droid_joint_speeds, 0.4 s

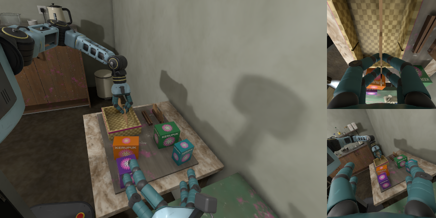R joints 38 37 -16 79 -57 92 -140, 503 -161 1055, -10 98 -16, 93 4 -36, 112, tips 19 -66 131, 19 66 131, -19 66 131, -19 -66 131. L joints 66 90 -82 119 -85 63 44, 390 319 875, 10 -29 -95, 95 30 1, 0, tips 19 6 130, 19 -6 130, -19 -6 130, -19 6 130. Torso joints 683. Base. Camera 452 -352 1360, 16 80 -57, 99 -13 10

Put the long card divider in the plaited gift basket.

[0.00, 0.00, 0.00, 0.00, 0.00, 0.00, 0.00, 0.00, 0.000, 0.000, 0.000, 0.000, 0.000, 0.000, 0.000, 0.000, 0.000, 0.000, 0.000, 0.000, -0.02, -0.03, -0.01, -0.05, 0.04, -0.01, -0.03, 1.00, 0.000, 0.000, 0.000, 0.000, 0.000, 0.000, 0.000, 0.000, 0.000, 0.000, 0.000, 0.000, 0.000, 0.000, 0.000, 0.000]
